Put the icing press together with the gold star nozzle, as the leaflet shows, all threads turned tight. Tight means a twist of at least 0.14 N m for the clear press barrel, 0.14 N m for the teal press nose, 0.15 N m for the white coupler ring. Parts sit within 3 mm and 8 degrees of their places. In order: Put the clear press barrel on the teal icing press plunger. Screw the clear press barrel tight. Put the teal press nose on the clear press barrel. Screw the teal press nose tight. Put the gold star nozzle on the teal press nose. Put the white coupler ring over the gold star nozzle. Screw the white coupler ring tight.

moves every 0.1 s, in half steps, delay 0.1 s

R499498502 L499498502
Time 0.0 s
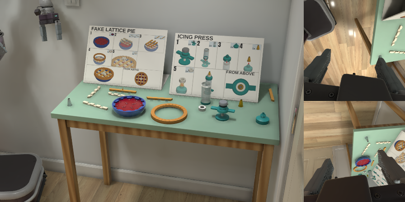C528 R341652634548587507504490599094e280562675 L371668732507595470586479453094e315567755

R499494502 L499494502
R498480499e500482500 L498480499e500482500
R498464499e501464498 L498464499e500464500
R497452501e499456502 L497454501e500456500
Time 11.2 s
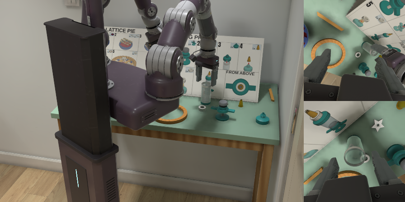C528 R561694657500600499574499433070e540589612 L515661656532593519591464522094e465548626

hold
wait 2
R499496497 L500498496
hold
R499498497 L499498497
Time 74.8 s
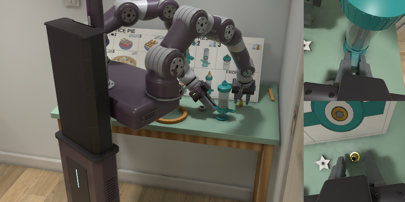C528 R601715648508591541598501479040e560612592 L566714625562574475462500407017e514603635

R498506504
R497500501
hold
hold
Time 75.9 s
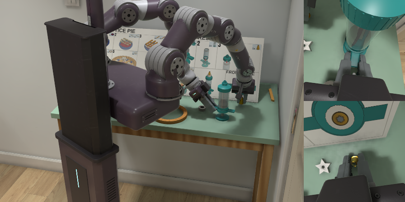C528 R601712649509590542598500479017e560610593 L566714625562574475462500407017e514603635

R467398477498484520500
R456394471499480522500
R448396467501480519500
R443402462502480508500
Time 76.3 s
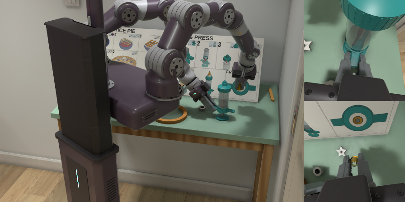C528 R595691644494591541599511490017e558594587 L566714625562574475462500407017e514603635

R439408453502482496500
R438416447501484487500
R441430438499488481500
R445452433499494481500
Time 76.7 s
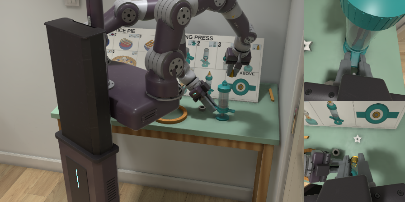C528 R583672634491590543600509502017e546576576 L566714625562574475462500407017e514603635

R464492453499498490500
R484526480497498496500
R496526495
hold
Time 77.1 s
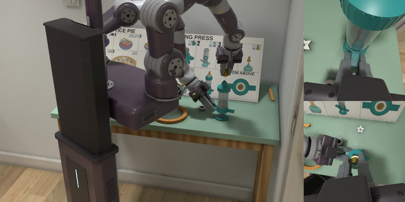C528 R575669624499591542600499505017e537570569 L565714625562574475462500407017e514603635

hold
hold
R496498498
hold
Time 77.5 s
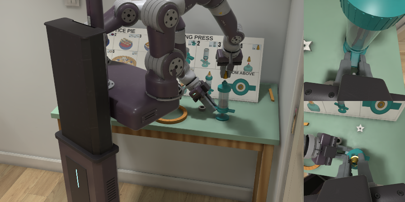C528 R575670624499591542600499505017e537570569 L566714625562574475462500407017e514603635

R497502501
R497506501
R498510499
R498512499
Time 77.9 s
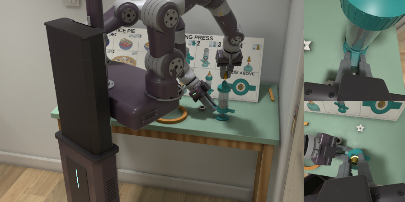C528 R575671624499591542600499505017e537571569 L566714625562574475462500407017e514603635

R498512499
R498512499
R497510501
R497508501
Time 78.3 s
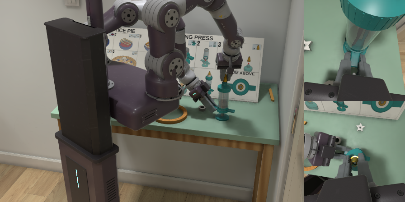C528 R575674624499591542600499505017e538572570 L566714625562574475462500407017e514603635

hold
hold
hold
R497500501500500500519 L498498499500502500520
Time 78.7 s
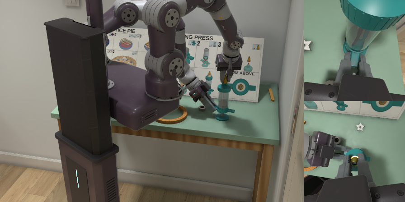C528 R575675624499591542600499505017e539573570 L566714625562574475462500407017e514603635

hold
hold
L497498501
R497494496 L495496502
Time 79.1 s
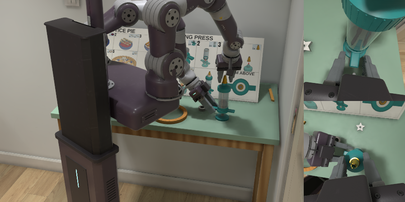C528 R575676624499591542600499505036e539573570 L566714625562574474462500408037e514603635

R497478489 L483482506
R496456482500500500518 L470466513500498500500
R493436484498504504500 L458462527501496503500
R483430493494508506500 L449468543500490504500
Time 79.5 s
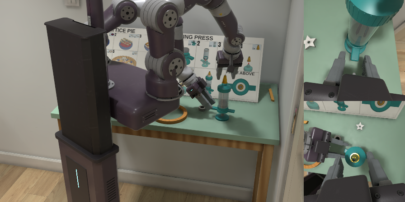C528 R575671622499591542600499505050e537570568 L563710626562574475462500407037e512599637

R458452522487508507500 L440480567502480508500
R435486551481508505500 L433486584506470515500
R434530557477514501500 L430480585512462520500
R445562550475522495500 L429472575520460522500
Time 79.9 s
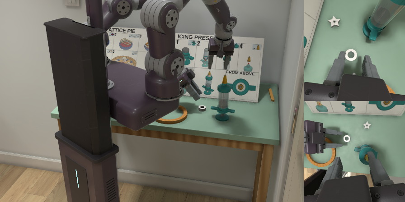C528 R565662628498595532600503497054e531563569 L548704642559580488479500402037e504591644

R458580539478528495500 L424458563520462525500
R468590533480530496500 L419448556518462526500
R476600530481532501500 L417442550512464525500
R482604529482532508500 L419444547505470521500
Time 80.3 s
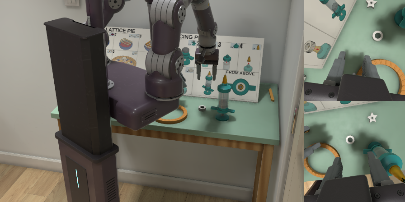C528 R557681637505599514597498476054e532571586 L532695656544589514507512401037e495577642

R488602521483530511500 L437458540504476514500
R494598515484526507500e528576570 L456476530502482508500e479482497
R499580506491518504500 L475488516500490504500
R498558499
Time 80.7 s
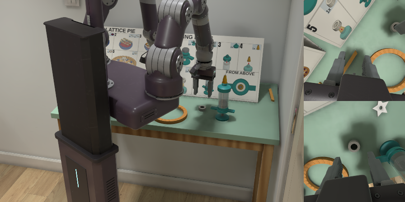C528 R555703641500600499590499456054e537588603 L520687663533592521521514403037e485567641

R499530497
hold
hold
hold
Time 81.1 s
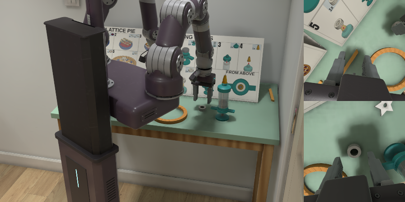C528 R555709641500600500589500455054e538594607 L519687664533592521522514403037e484566641

hold
hold
hold
R499498497 L501498498
hold
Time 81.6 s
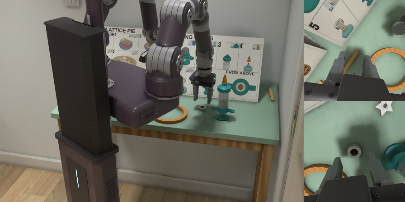C528 R555709641500600500589500455054e538594606 L519687664533592521522514403037e484566641

hold
hold
R500512500
R500526500
R500538500
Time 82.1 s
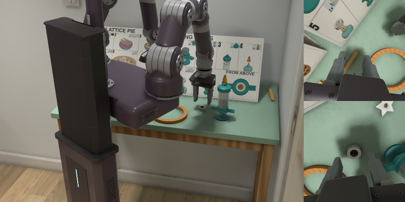C528 R555711641500600500589500455054e539595607 L519687664533592521522514403037e484566641

R500542500
R500532500
R499518497503502499473
R499508497
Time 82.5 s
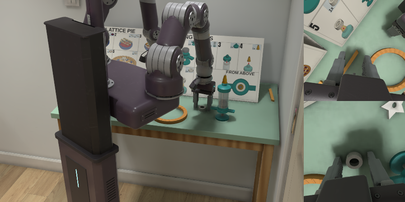C528 R556719642500600500589500454049e540602609 L519687664533592521522514403037e484566641

R499502497500500500500
hold
hold
R498502499500500500494
hold
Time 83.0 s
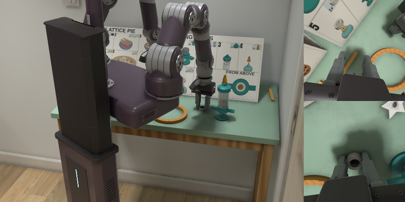C528 R556719642500600500589500454032e540603609 L519687664533592521522514403037e484566641

hold
R498476499 L512504482502508496503
R499448502500494500500 L528514461506516489500
R503424520504468497500 L547524444507524479500
R506412540507438495500 L562530429508532470500
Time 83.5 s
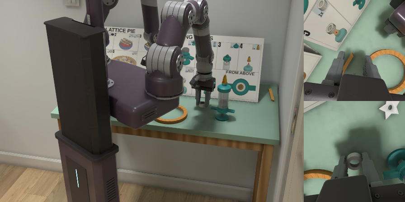C528 R556714642500600500590500456032e539598608 L522689660537591521516516403040e487568640

R508404552509414491500 L568532423498540467500
R508400552511400488500 L568528426487544470500
R511396534509394487500 L566524429480546478500
R514394508503394486500 L569520433477546483500
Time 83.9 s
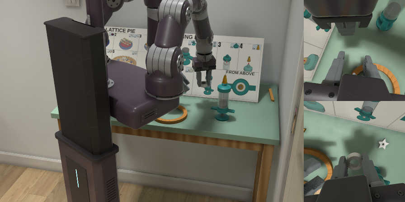C528 R558691653505599510597493524032e535585604 L539696643561579503489512401040e497580638

R519400474497394485500 L579514436480540491500
R522410444492394486500 L584512443485530498500
R529422418486400492500 L568520460491518500500
R537436404480406498500 L546526475
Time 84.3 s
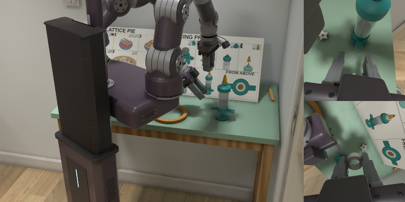C528 R561672648507599513557485581032e533571593 L555700632563575478466502406040e504588639

R548452401480420503500 L522518489
R552468405483434506500 L504506497500502500500
R541496434488458505500
R526518466493480501500
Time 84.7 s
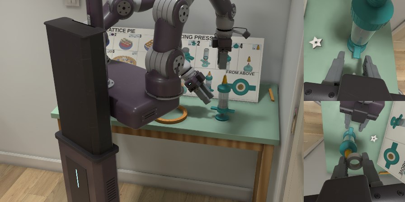C528 R572661627501600503498497600032e537563582 L561704629562575475462500408040e508593638

R512518486496492500500
hold
R498500499 L498498499
R496498498501500498500
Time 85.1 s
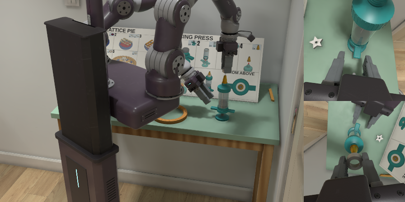C528 R576664623500600500489500599032e540565582 L561704629561575475462500408040e508593638

hold
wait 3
R497498501 L497498501
hold
hold
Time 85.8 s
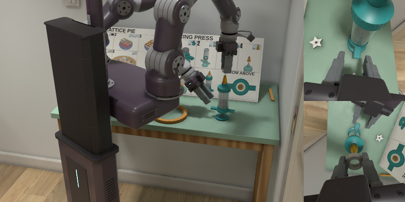C528 R576664623500600500489500599032e540564582 L561704629561575475462500408040e508593638

hold
L500512491
L504528484
L512536482
L520536481
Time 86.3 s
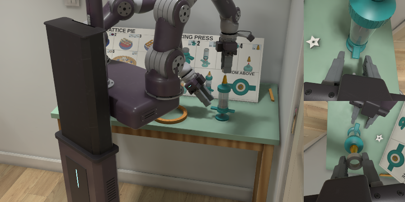C528 R576664623500600500489500599032e540564582 L561706628561575475462500408040e509596637

L518528487
L511516492499500497460
L504504497
hold
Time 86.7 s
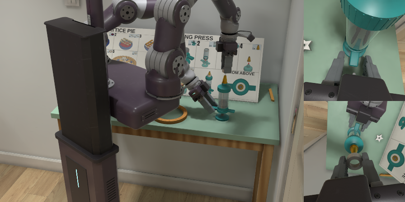C528 R576664623500600500489500599032e540564582 L566714625562574474462500408040e513603635

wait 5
L498496499
hold
hold
hold
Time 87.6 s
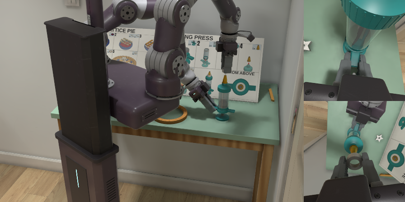C528 R576664623500600500489500599032e540564582 L566714625562574474462500408017e513603635

R494506499
R493516496
R495522497
R496526498
R496526498
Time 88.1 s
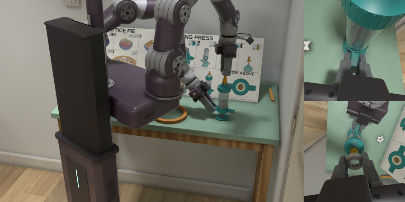C528 R575667622500600500489500599032e540566583 L566714625562574474462500408017e513603635

R498526499
R498526499
R497526501
R496520500
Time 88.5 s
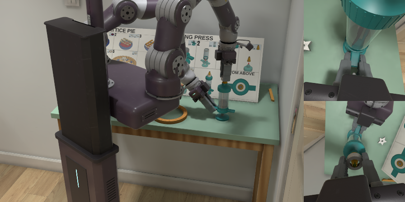C528 R575674622500600500489500599032e542569585 L566714625562574474462500408017e513603635

R496512498500506500500
R498504499500536500500
R498504499500570500500
R498504499500596500500
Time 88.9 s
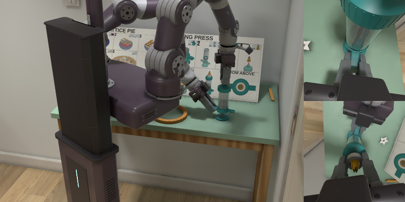C528 R575677622500600500494500600032e543570586 L566714625562574474462500408017e513603635

R498504499500608500500 L498496499500500500500
R498504499498614499500
R496504498498616499500
R496504498500614500500
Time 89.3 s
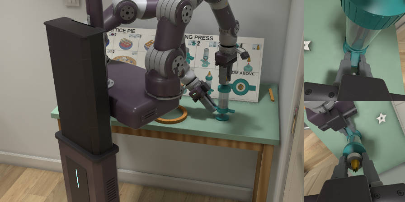C528 R575677622500600500562500578032e543570586 L566714625562575475462500408017e513603635

R496504498500614500500
R496504498497614501500
R496504498497614501500
R496502498500616500500
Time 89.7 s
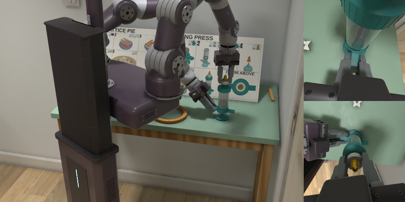C528 R575677622500600501600500503032e543570586 L566714625562574475462500408017e513603635

R495502497500616500500
R495502497499614502500
R496502500499614502500e499508502
R496502500497616501500
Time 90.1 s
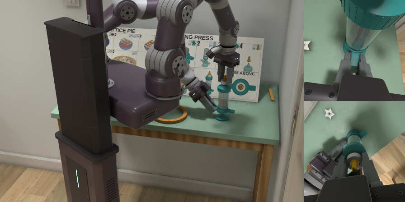C528 R575677622500600501567500426032e543570586 L565714625562574475462500408017e513603635

R494502499500616500500
R496502500500614500500
R496502500499614502500
R496502500500616500500
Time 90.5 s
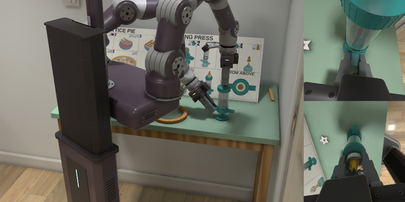C528 R575677622500600500475500403032e543571586 L565714625562574474462500407017e512603635

R496502500500616500500
R496502500500614500500
R496500500500612500500
R496500500500604500500
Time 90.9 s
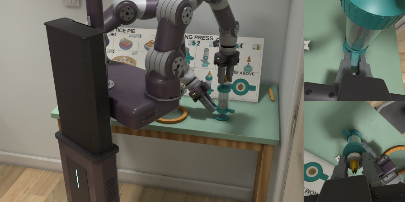C528 R575677622500600500410500456032e543571586 L565714625562574474462499407017e512603635

R496500500500588500500
R496500500500550500500
R496500500500518500500
hold
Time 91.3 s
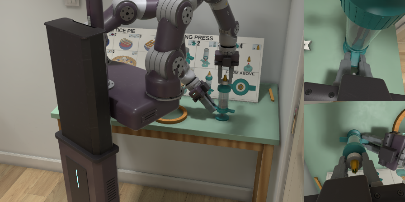C528 R575677622500600500401500514032e543571586 L565714625562574474462500407017e512603635

hold
R496500500500500500510
hold
hold
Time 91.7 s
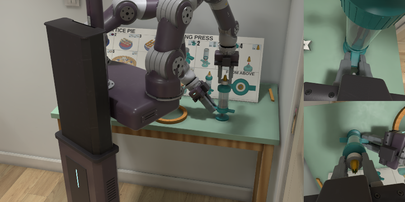C528 R575677622500600500402500517032e543571586 L565714625562574474462499407017e512603635

hold
R498498499500494500500
R498498499502464501500
R498498499502430501500
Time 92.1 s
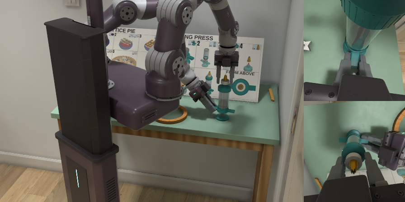C528 R575678622500600500401500512042e543571586 L566714625562575475462500408017e512603634

R498498499500406500500
R497498501500394500500
R496498500502388501500
R496498498502388501500
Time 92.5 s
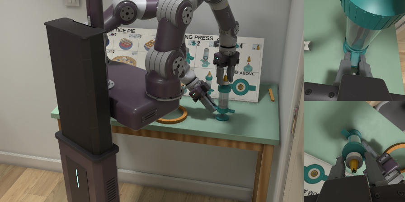C528 R575678623500600500418500443042e543571586 L566714625562575475462500408017e512603634

R498498499500388500500
R498498499500388500500
R497498501502388501500
R497498501502388501500
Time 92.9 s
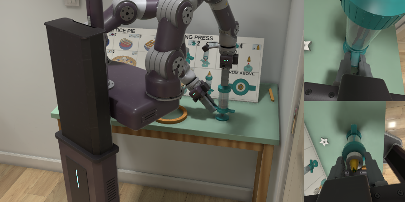C528 R575678622500600500490500401042e543571586 L566714625562575475462500408017e512603634

R498498499500388500500
R496498498500388500500
R496498498502388501500
R498498499502388501500
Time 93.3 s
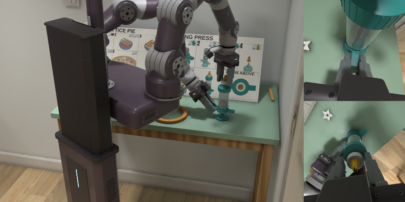C528 R575678622500600500569500427042e543571586 L566714625562575475462500408017e512603634

R498498499501388498500
R497498501501388498500
R497498501500388500500
R498498499500388500500
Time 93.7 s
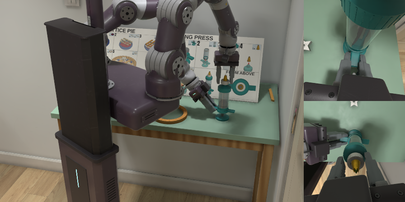C528 R575678622500600500600500505042e543570586 L566714625562575475462500408017e512603634

R498498499502388501500
R498498499502388501500
R496498498500388500500
R496498498501390498500
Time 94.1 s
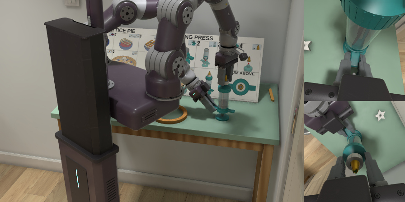C528 R575678622500600500562500579042e543571586 L566714625562575475462500408017e512603634

R497498501503400499500
R497498501502416501484
R498498499500450500500
hold
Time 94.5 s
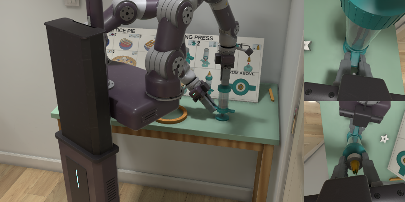C528 R575678622500600500497500600032e543570586 L566714625562575475462500407017e512603635

hold
R498498499500506500500
R498498499500536500500
R497498501498570499500
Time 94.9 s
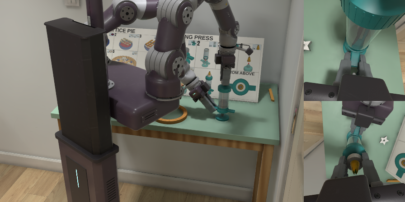C528 R575678622500600500500500600032e543570586 L566714625561575475462500408017e512603634

R497498501498594499500
R498498499498606499500
R496498498498610499500
R496498498498612499500
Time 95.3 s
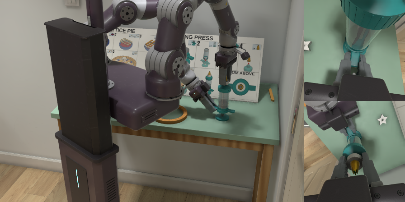C528 R575678623500600500559500581032e543570586 L566714624561575474462500408017e512603634

R496500498498612499500
R498500499499612502500
R496498498499612502500
R496498498498612499500e496506498 Le501500503
